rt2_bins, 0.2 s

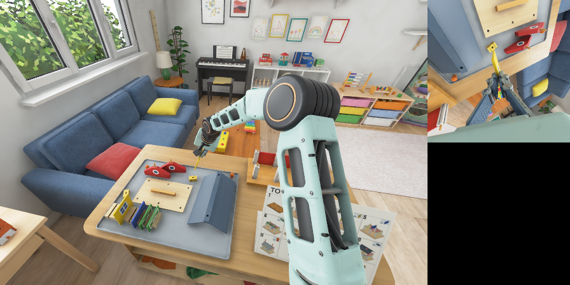R 603 355 225, 34 32 -89, -3 94 33, 5. Base. Camera 3 154 811, 75 17 -63, 22 -98 0

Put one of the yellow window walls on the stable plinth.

0 148 100 135 115 130 127 255 128 128 128
